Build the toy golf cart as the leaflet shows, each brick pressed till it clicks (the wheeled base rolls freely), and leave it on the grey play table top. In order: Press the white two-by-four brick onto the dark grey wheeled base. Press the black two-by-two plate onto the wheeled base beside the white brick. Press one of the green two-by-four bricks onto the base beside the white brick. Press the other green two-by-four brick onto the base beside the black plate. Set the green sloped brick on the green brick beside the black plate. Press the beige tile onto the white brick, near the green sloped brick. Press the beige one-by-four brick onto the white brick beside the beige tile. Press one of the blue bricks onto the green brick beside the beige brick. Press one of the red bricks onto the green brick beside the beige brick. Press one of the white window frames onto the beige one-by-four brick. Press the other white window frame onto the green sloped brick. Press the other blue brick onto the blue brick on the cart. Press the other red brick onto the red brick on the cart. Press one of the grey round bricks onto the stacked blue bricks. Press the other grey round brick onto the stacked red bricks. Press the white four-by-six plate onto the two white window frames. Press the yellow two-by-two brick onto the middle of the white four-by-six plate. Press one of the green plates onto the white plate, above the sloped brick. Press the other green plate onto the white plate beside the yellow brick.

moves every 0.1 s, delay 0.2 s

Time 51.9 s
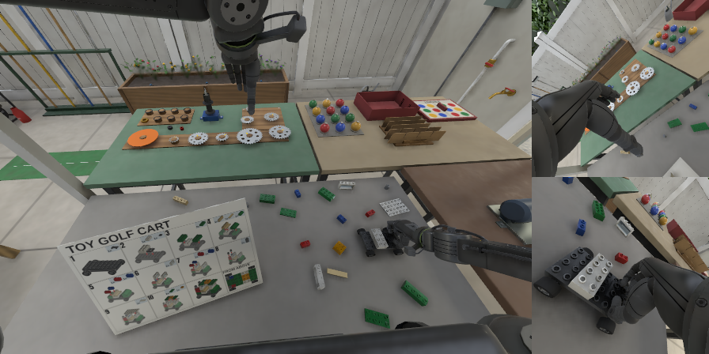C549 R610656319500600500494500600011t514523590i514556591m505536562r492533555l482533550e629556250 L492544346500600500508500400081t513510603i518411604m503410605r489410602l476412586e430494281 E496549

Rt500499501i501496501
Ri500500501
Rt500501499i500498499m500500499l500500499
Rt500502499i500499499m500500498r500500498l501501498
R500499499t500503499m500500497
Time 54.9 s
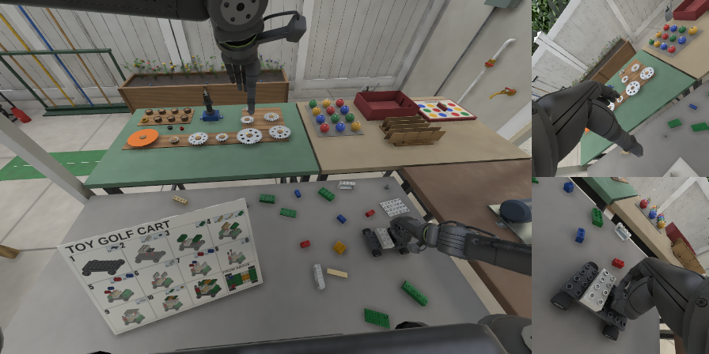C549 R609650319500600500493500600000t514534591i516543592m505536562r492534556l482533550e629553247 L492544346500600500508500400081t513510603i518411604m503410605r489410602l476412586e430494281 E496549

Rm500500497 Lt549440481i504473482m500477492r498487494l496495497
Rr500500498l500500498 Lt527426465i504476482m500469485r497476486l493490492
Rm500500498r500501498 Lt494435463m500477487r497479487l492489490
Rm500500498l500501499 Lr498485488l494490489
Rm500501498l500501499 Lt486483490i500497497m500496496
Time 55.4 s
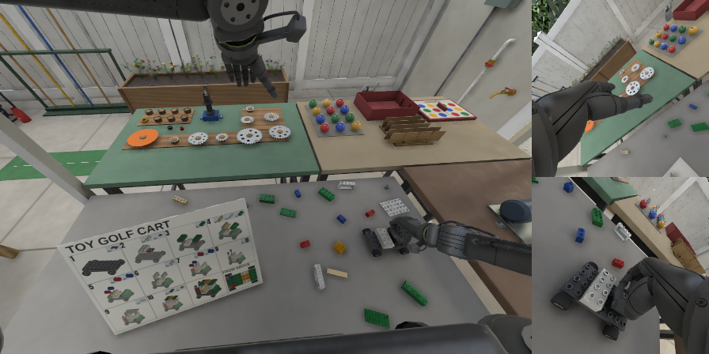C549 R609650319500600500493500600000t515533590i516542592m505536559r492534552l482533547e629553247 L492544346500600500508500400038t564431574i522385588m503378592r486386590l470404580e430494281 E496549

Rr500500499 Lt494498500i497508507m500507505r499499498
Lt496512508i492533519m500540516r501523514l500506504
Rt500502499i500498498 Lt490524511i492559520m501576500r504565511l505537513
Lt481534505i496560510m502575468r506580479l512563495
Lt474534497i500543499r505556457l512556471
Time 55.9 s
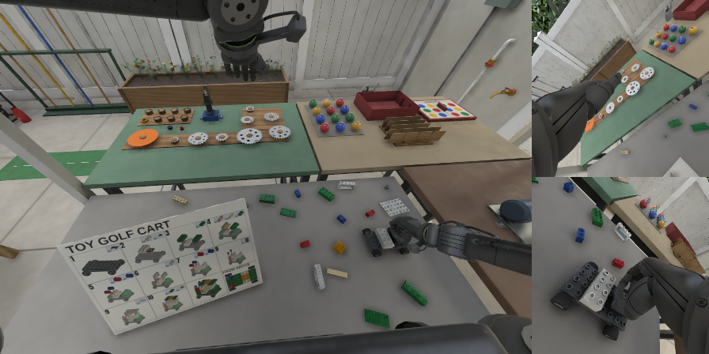C549 R609650319500600500493500600000t515533590i516542591m505537557r492534551l482534546e629553247 L492544346500600500508500400000t545426573i514416606m503419604r487410600l469411585e430494281 E496549

Li501520497m501513476r502521466l515526465
Lt489512496i501508498m500502493l505505479
Lt496505497m500501495r500500495l501501492
R499497499t500501499i500499499 Lt499501499i500502499m500500496l500500496
R499490499t499495501i499506501m500500501r500500501l500499501 Lt499501499i500502499
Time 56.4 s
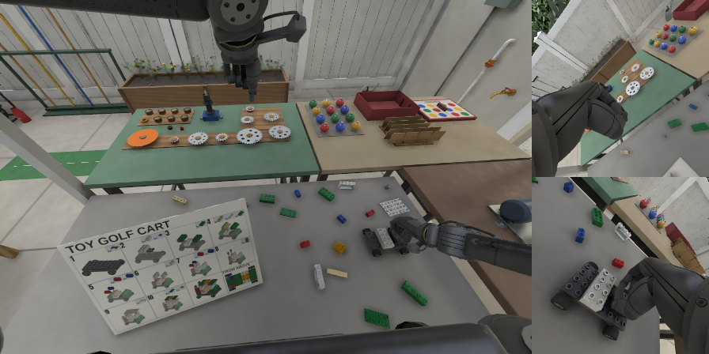C549 R609650319500600500493500600000t515533590i516542591m506537557r492534551l482534546e629553247 L492544346500600500508500400000t520460570i514457606m505463566r491467559l481468553e430494281 E496549

R499482499t498486502i498518502m500500502r500499502l500500501 Lt499501499r500500499
R499477499t498480501i497520501r500499504l500500501 Lt499501499
R499478499t500484500i498518500m500500502l500500501 Lt499500499
R499485499t500491499i499510499m500500504l500500501 Li500499500
Rl501499502 Li500499500
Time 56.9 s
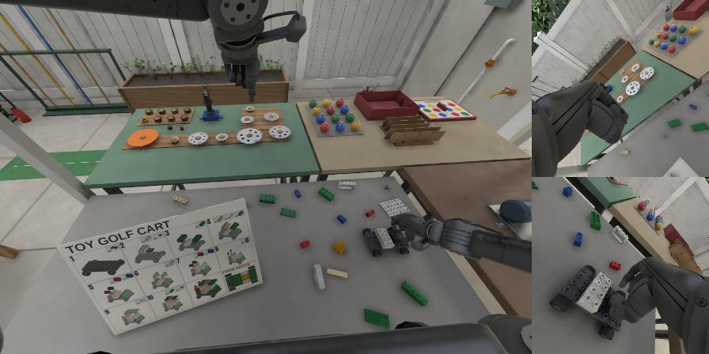C549 R609644319500600500493500600022t513515591i513563592m506537559r492533555l482534548e630549243 L492544346500600500508500400000t518463568i515461604m505463563r492466556l481468550e430494281 E496549

Ri500501499 Li500499500
Rl500500501 Li500499500
Rl500500501 Li500499500
B500499500
Li500499500 B500493500
B500482500
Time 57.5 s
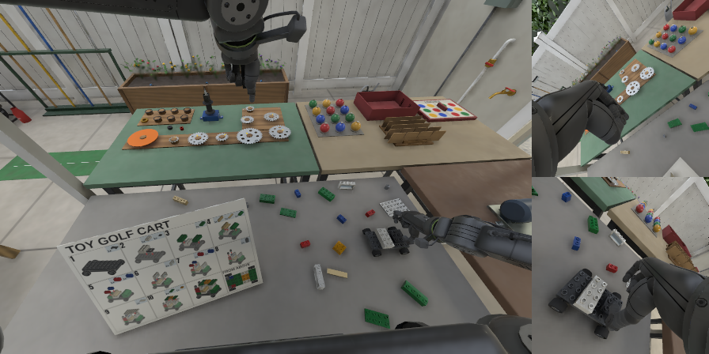C550 R609642319500600500493500600028t513512591i513567591m506537563r492533555l482533550e630549243 L492544346500600500508500400000t518463567i515462604m505463563r492466556l481468550e430494281 E496549

B501469500
Li499500500 B501459500
B502451500
R502501499 Li500499501 B502447500
Li500498501 B502445501
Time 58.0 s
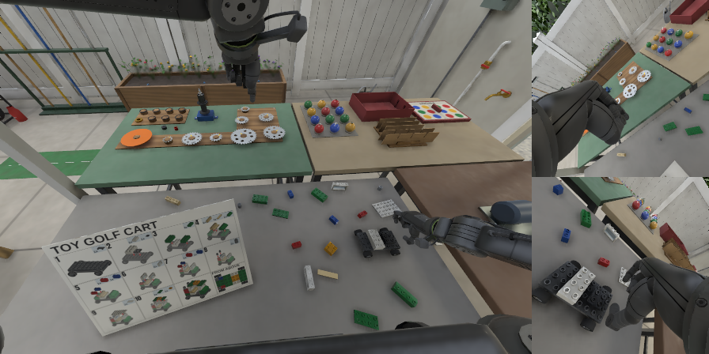C549 R610642319500600500493500600028t513512591i513567591m506537563r492533555l482533550e634549243 L493544346500600500508500400000t518463567i515462604m505463563r492466556l481468550e434494281 E496549

B501447501
B501452500
B501460500
B501470500
B500481500
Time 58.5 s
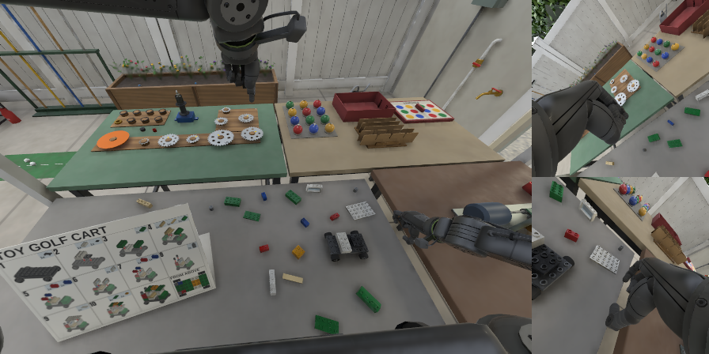C549 R608642319500600500493500600028t513512591i513567591m506537563r492533555l482533550e629548243 L492544346500600500508500400000t518463567i515460605m505463563r492466556l481468550e428494281 E496549

hold
hold
hold
hold
hold
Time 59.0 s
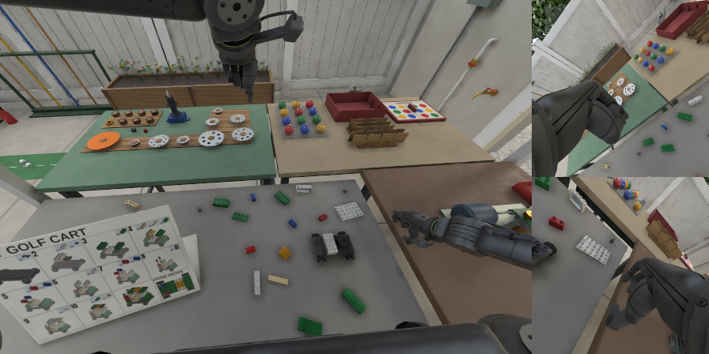C549 R608642319500600500493500600028t513512591i513567591m506537563r492533555l482533550e630548243 L492544346500600500508500400000t518463567i515460605m505463563r492466556l481468550e429494280 E496549

hold
hold
hold
hold
hold
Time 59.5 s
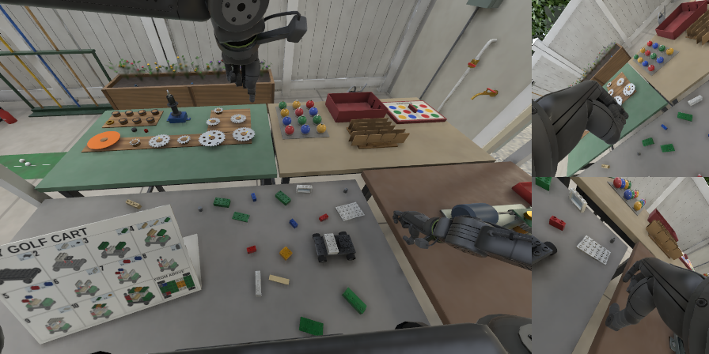C550 R609642319500600500493500600028t513512591i513567591m506537563r492533555l482533550e630549243 L492544346500600500508500400000t518463567i515460605m505463563r492466556l481468550e430494281 E496549

hold
hold
L499482498502503500500
L498465498503507500500
L498447498504510499500e496491489
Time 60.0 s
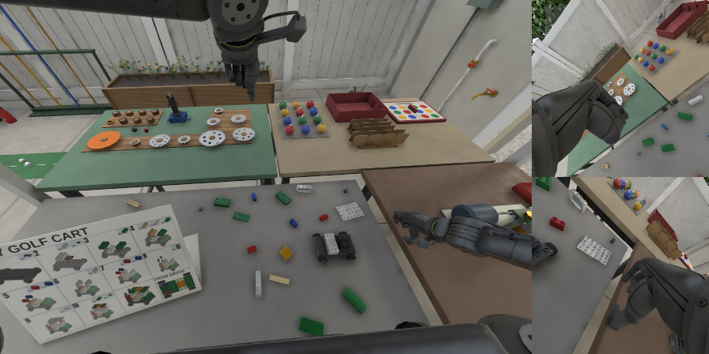C550 R609642319500600500493500600028t513512591i513567591m506537563r492533555l482533550e630549243 L492543346500600500508500400000t518463567i515460605m505463563r492466556l481468550e430494280 E496549

L499440497505512499500e501486483
L501436499506513499500e504486484
L506436500506514499500e508490490
L516443505506514498500e516496501
L528453511506515498500e526500509
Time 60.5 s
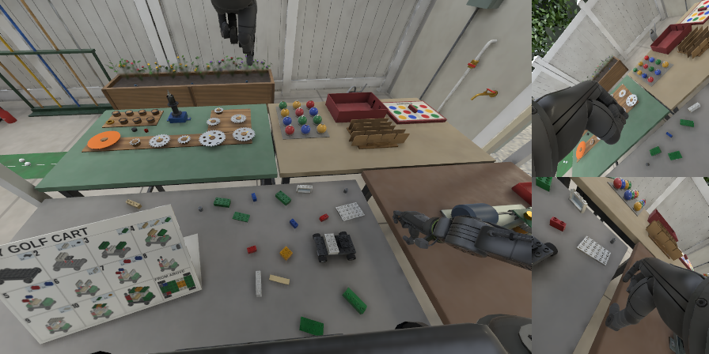C549 R609642319500600500493500600028t513512591i513567591m506537563r492533555l482533550e630549243 L493518346501600507490507401000t518463567i515460605m505463563r492466556l481468550e430489275 E496549

L541468517507515497500e536505516
L551481520507515497500e544509519
L557492521506514497500e548515522
L559497520506514497500e551521524
L560500515506514496500e549522521
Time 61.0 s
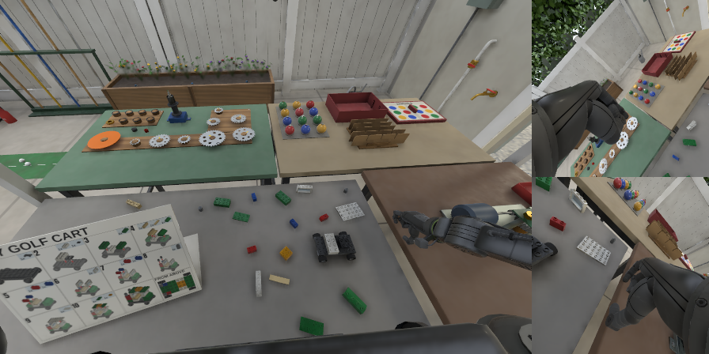C549 R609642319500600500493500600028t513512591i513567591m506537563r492533555l482533550e630549243 L508504352506599514471516406000t518463567i515460605m505463563r492466556l481468550e445491280 E496549

L559502506506515496500
L555502492506515495500
L550501478506516495500
L541500462506515495500
L533500450505515495500e488491493
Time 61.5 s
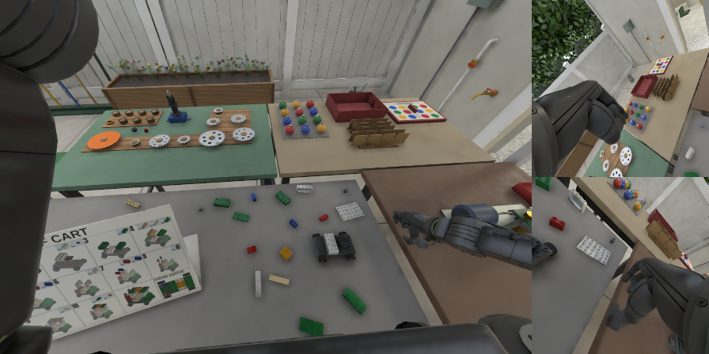C550 R609642318500600500493500600028t513512591i513567591m506537563r492533555l482533550e629549242 L536504355516597520450526417000t518463567i515460605m505463563r492466556l481468550e461498286 E496549

L525500442505514495500e480486490
L520501438504514495500e478486489
L517507438503514495500e478489491
L515515441503515495500e478493494
L512530451503516494500e478499500
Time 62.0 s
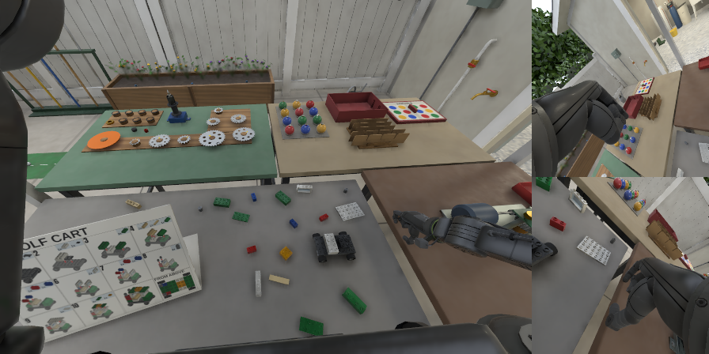C549 R609642319500600500493500600028t513512591i513567591m506537563r492533555l482533550e630549243 L548504335526594523437535430000t518463567i515460605m505463563r492466556l481468550e453493282 E496549

L508543463503516494500e479505506
L503555477502515494500e481511512
L500562488502514495500e485516516
L498565495501514495500e488521520
L497566497501514495500e490530526
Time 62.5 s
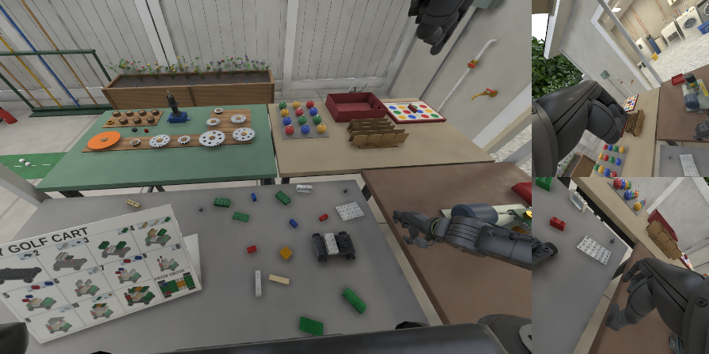C549 R609642319500600500493500600028t513512591i513567591m506537563r492533555l482533550e630549243 L554520318539590521427544448000t518463567i515460605m505463563r492466556l481468550e444495284 E496549

L497566497501513495500
L497566497501513495500
L498565499502513495500
L498565499502513495500
L498565499502513495500
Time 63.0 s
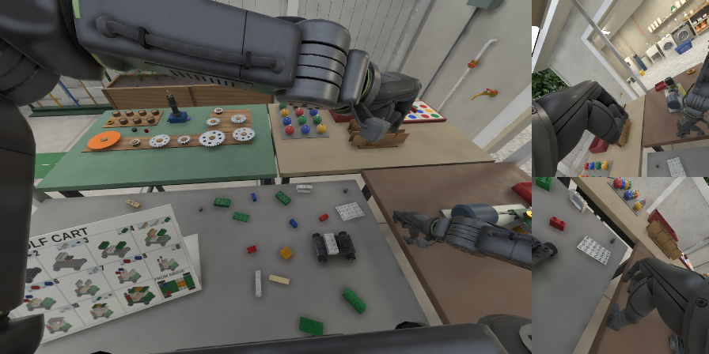C549 R609642319500600500493500600028t513512591i513567591m506537563r492533555l482533550e630549243 L553551317550586514421551465000t518463567i515460605m505463563r492466556l481468550e439514298 E496549

L498565499501512494500
L498565499501512494500
R497500498 L498565500500512494500
R484501497 L498564500500513495500
R468503496 L498565500500512495500
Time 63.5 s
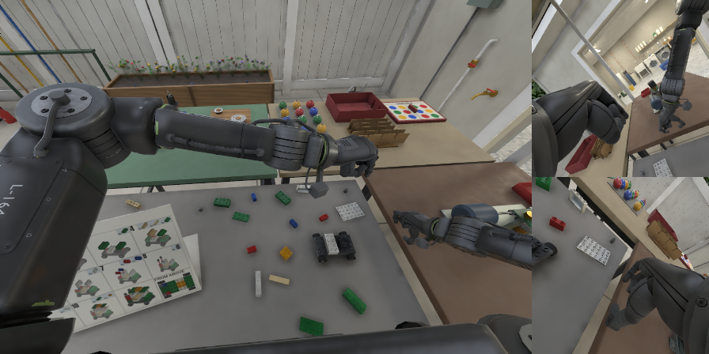C550 R609642319500600500493500600028t513512591i513567591m506537563r492533555l482533550e630549242 L553577317558581506421558480000t518463567i515460605m505463563r492466556l481468550e436545306 E496549

R453505495 L499564499500511496500
R444507494 L499565499500508496500
R440508493500499500500 L498564499
R440508493 L498564499500502499500
R445506493 L499564499
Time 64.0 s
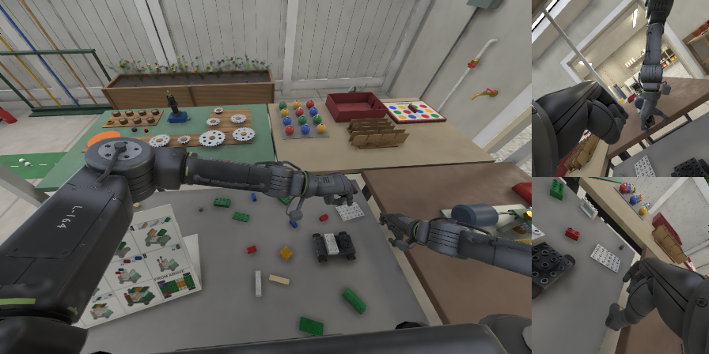C550 R590645317500600500493500600028t513512591i513567591m506537563r492533555l482533550e629553248 L553608317564577496423563493000t518463567i515460605m505463563r492466556l481468550e439565305 E496549

R450505494 L499563499
R460504495 L499559499
R470504496 L499554498
R482502497 L499544499
L499534499
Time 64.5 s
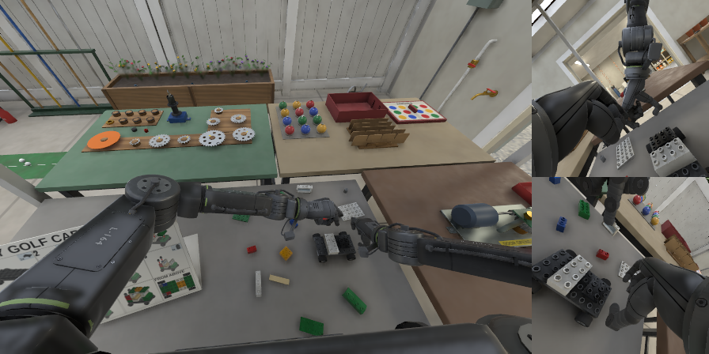C550 R571647314500600500492500600028t513512591i513567591m506537563r492533555l482533550e626562258 L553633317564577495423563493000t518463567i515460605m505463563r492466556l481468550e445583299 E496549

L499520499
R499499499 L499509498
L499502499
hold
hold
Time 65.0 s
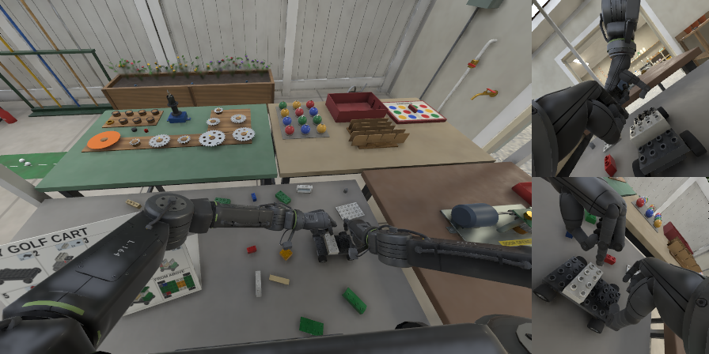C550 R568648314500600500492500600028t513512591i513567591m506537563r492533555l482533550e626563259 L553645317564577495423563493000t518463567i515460605m505463563r492466556l481468550e448588297 E496549

hold
hold
L499498499
L499498498
hold
hold
L499499499
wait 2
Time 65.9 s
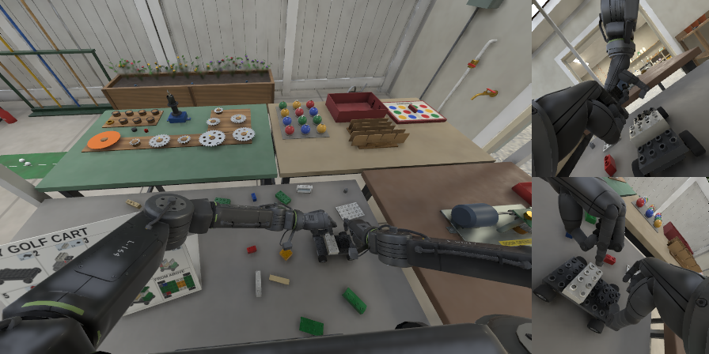C550 R568648314500600500492500600028t513512591i513567591m506537563r492533555l482533550e626563259 L553644317563577495423563493000t518463567i515460605m505463563r492466556l481468550e448588297 E496549

R499502499 L500504498501500500500
R499505498 L501508497
R498508498 L501511496
R498508498 L501510497
R498508499 L501508498
R498508498 L500506499
R498508498 L499505499
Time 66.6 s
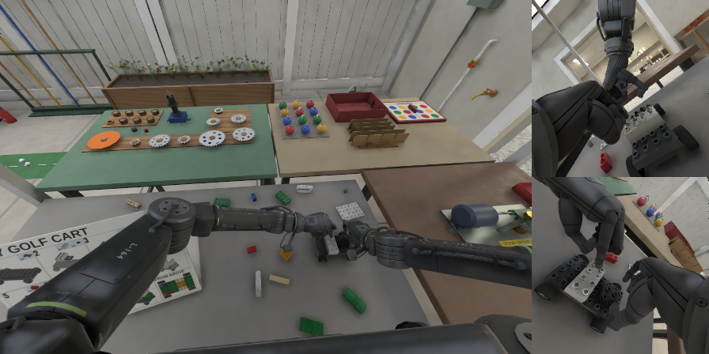C550 R568650314500600500492500600028t513512591i513567591m506537563r492533555l482533550e625565260 L554648316563577496423563494000t518463567i515460605m505463563r492466556l481468550e450591295 E496549

R499507498 L499504499
R499505499 L499504499
R499502499 L499503499
L500503499
L501504499e503507495
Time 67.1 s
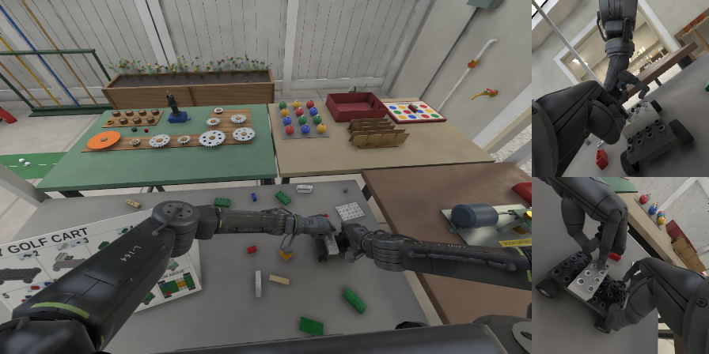C550 R568654314500600500492500600028t513512591i513567591m506537563r492533555l482533550e625566261 L554651316563577496423563494000t518463567i515460605m505463563r492466556l481468550e451592294 E496549

L501506499i500501500
L501507499
Li500504499
Li500504499
Li500506498
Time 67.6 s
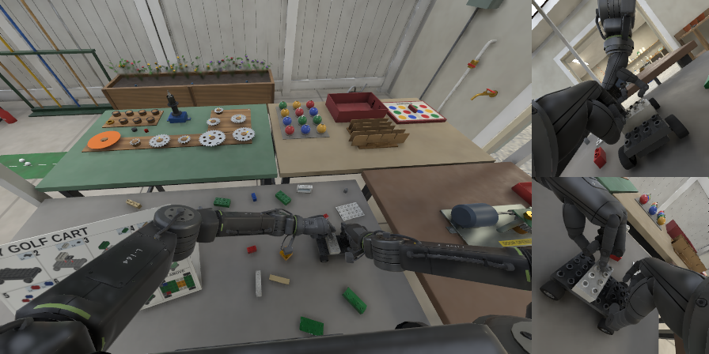C549 R568654314500600500492500600028t513512591i513567591m506537563r492533555l482533550e625566261 L555652317564577496423564494000t518463567i514456606m505463563r492466556l481468550e452594293 E496549

Li501506498
Li501507498
Rt500502500i500498500
R502501500t500504499i500496499m500500499l500500499
R505502500t500502500i500498500m500499500l501500500 Li501508497
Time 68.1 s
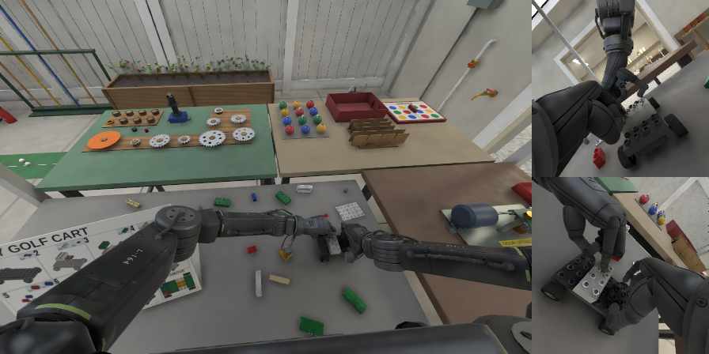C549 R568654314500600500492500600028t513512591i513567591m506537563r492533555l482533550e625566262 L555652317564577496423564494000t518463567i514456606m505463563r492466556l481468550e452594293 E496549

R505505500t501504499i501496499m500499499l500500499 Li501509497
R504506499t500499500i500501500m499500500l500500501
R501507499t500499500
R500506499 Li501509497
R500506500i500500501
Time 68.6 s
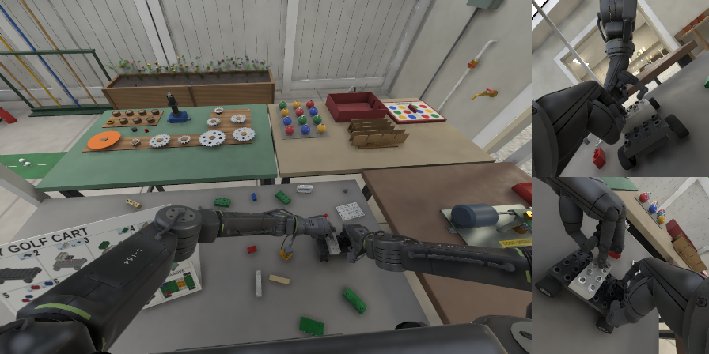C549 R570656314500600500492500600022t513515590i514564591m505536562r492533555l482533550e625567261 L555652317564577496423564494000t518463567i514458605m505463563r492466556l481468550e452594293 E496549

R500505500m501500500
hold
Li501508497
hold
Rt501504501i500496501
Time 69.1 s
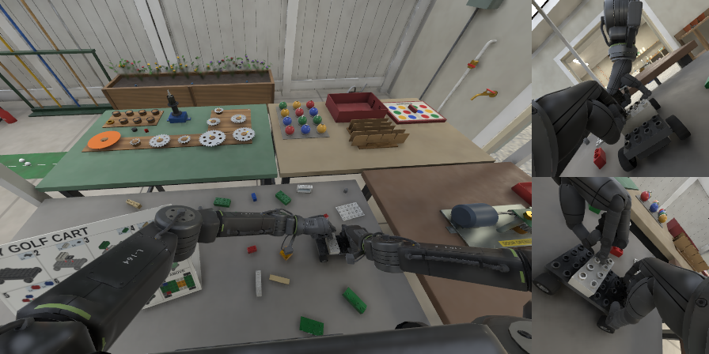C549 R570657314500600500492500600024t513514590i514564591m506537562r492533555l482533551e625568262 L555652317564577496423564494000t518463567i514459605m505463563r492466556l481468550e453594293 E496549

Li502508497
Ri500495501
R500502499t501503500i501495500
Ri500495500
Rt500498500i500499500
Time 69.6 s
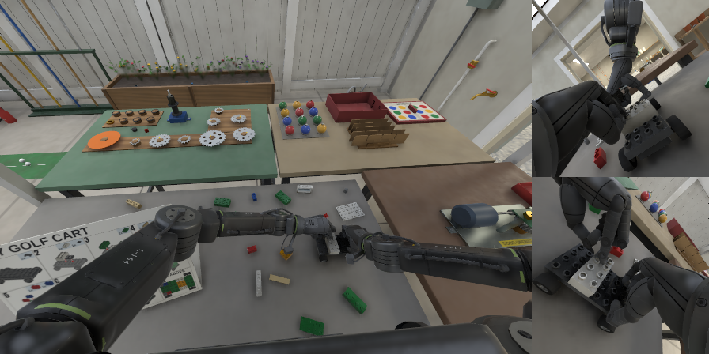C549 R570657314500600500492500600019t514517590i514560591m506537562r492533555l482533551e625568262 L555652317564577496423564494000t518463567i516460605m505463563r492466556l481468550e453594293 E496549

Rt500504499i501495498m500500499r500501499l500500499 Li500508497
Rt501510498i502490496m500500497r500500498l501500498
Rt501514496i502487494r500500497
Rm500500497l501500498
Rt501515496i503484494m500500497r500500498l500500498 Li501507497
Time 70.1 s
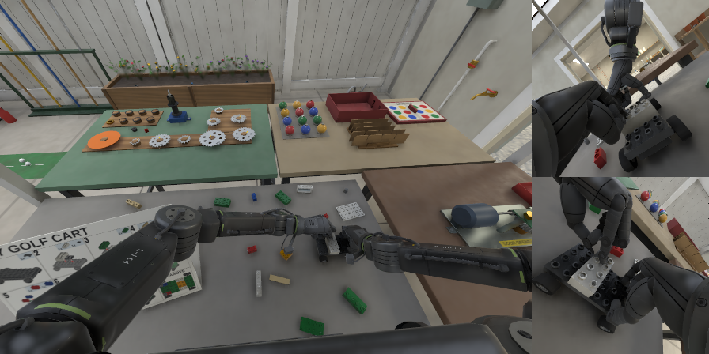C549 R570657314500600500492500600017t514518590i514558591m506537560r492534553l483533549e624568262 L555651317564577496423564494000t518463567i515460604m505463563r492466556l481468550e453594293 E496549

Rr500500498l500500498
Ri503484493m500500497r500500498l500500498
Li501507497
Rm500500498r500500498l500501498
Rm500500498r500500498 Li501508497
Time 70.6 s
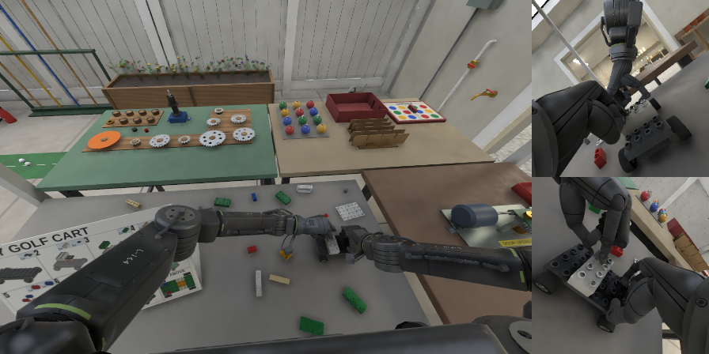C549 R570657314500600500492500600016t515519591i515558591m506537555r492533550l482533546e625568262 L555651317564577496423564494000t518463567i515460605m505463563r492466556l481468550e453594294 E496549

Li501507497
Rm500501498r500501499l500501498
R500501499
R500500499 Li501507497
R500499499r499501499 Li501507497
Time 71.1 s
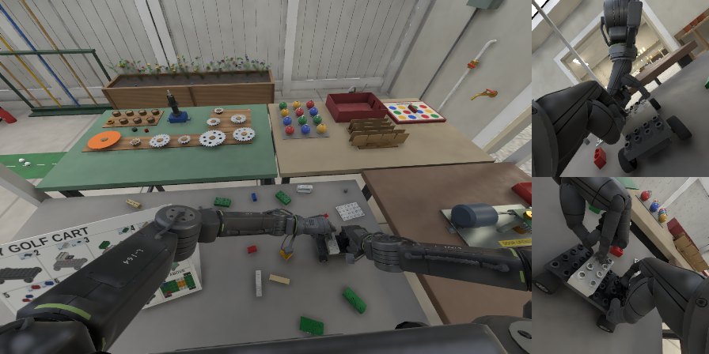C549 R570657314500600500492500600017t515519591i515558591m506538553r492534548l482534544e625568262 L555651317564577496423564494000t518463567i515461604m505463563r492466556l481468550e453594294 E496549

R500498499
R500497499 Li501506497
R499497499 Li501506497
R499496499
R499497499t501515494r500501499 Li500505498
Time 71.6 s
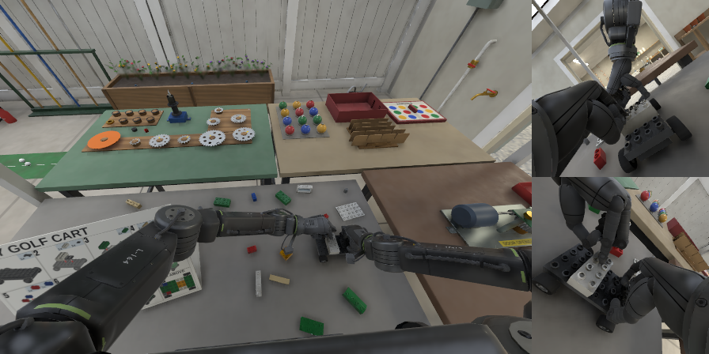C549 R570657314500600500492500600017t514519591i515558592m506538553r491535547l482535543e625567261 L555651317564577496423564494000t518463567i514460604m505463563r492466556l481468550e452594293 E496549

R499496499 Li500504498
hold
R499497499 Li500505498
R499497499 Li501509497
Li501510497
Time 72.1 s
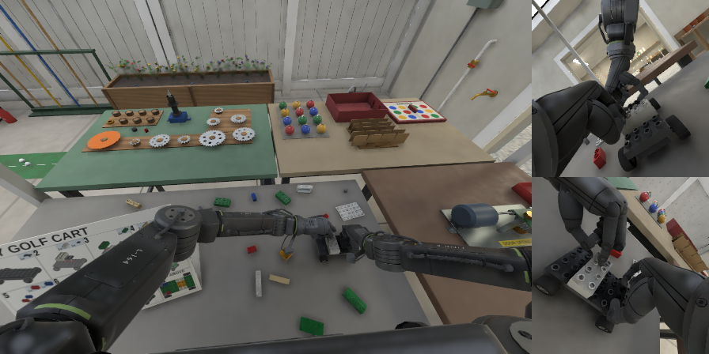C549 R570655314500600500492500600017t514518592i515557592m506538553r491536547l482535543e625567261 L555652317564577496423564494000t518463567i514458605m505463563r492466556l481468550e452594293 E496549

Li502511496
hold
hold
Li501507497
hold
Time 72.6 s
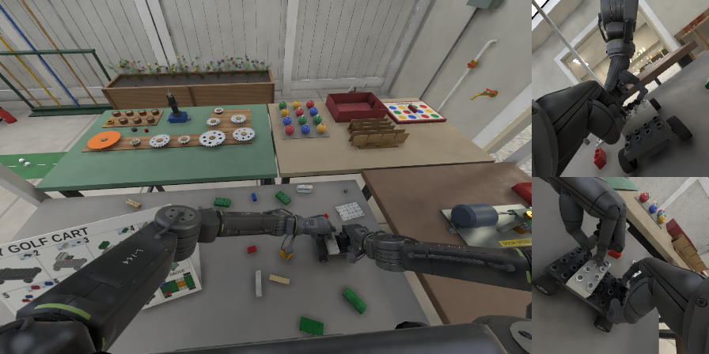C549 R570655314500600500492500600017t514518592i515557592m506538553r491536547l482535543e625567261 L555651317564577496423564494000t518463567i515462604m505463563r492466556l481468550e452594293 E496549

Li501508497
hold
R500498500500499504500 Li501506497
R499497500499499510500 Li501506497
R499497500498498516500 Li501506498
